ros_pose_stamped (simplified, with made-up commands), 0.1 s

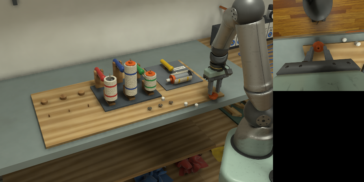R 234 -260 51, -1 1 -100, 70 71 0, 34. Base. Camera 144 996 825, 30 -79 -54, -94 -35 -1
pose: {position: {x: 0.2338, y: -0.2598, z: 0.0509}, orientation: {x: -0.381, y: -0.925, z: -0.002, w: 0.004}}
gripper: {position: 0.0335}
base: {forward: 0.0000, left: 0.0000, turn_left: 0.000}

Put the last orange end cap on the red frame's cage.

pose: {position: {x: 0.2338, y: -0.2598, z: 0.0419}, orientation: {x: -0.381, y: -0.925, z: -0.002, w: 0.003}}
